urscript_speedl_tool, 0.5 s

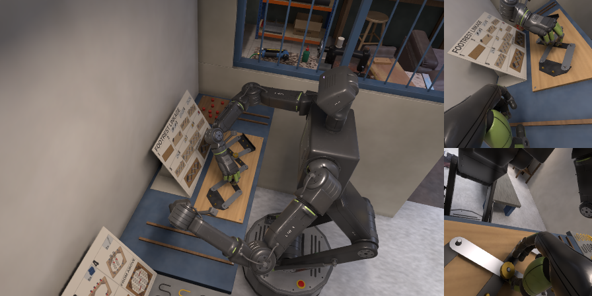R 84 1114 903, 0 100 0, 65 0 -76, 32, tips 10 24 124, 24 71 125, 7 71 125, -10 40 66, -21 40 59. L -90 1031 629, 1 100 0, 17 0 -99, 18, tips 17 -24 106, 17 -70 108, 6 -43 74, -10 -40 66, -21 -39 60. Base. Camera 1950, 3 71 70, 100 -4 0

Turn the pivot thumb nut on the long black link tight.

speedl(in_tool([0.020, -0.016, 0.000, 0.00, 0.00, 0.00]), a=5) # right
rq_move(163) # right
set_thumb([0.009, 0.002, 0.000]) # right
set_index([0.000, 0.000, 0.000]) # right
set_middle([0.000, 0.000, 0.000]) # right
set_ring([0.000, 0.000, 0.000]) # right
set_little([0.000, 0.000, 0.000]) # right
speedl(in_tool([0.001, 0.000, -0.001, 0.00, 0.00, 0.00]), a=5) # left
rq_move(208) # left
set_thumb([0.000, 0.000, 0.000]) # left
set_index([0.000, 0.000, 0.000]) # left
set_middle([0.000, 0.000, 0.000]) # left
set_ring([0.000, 0.000, 0.000]) # left
set_little([0.000, 0.000, 0.000]) # left
set_base([0.001, 0.000, -0.002])
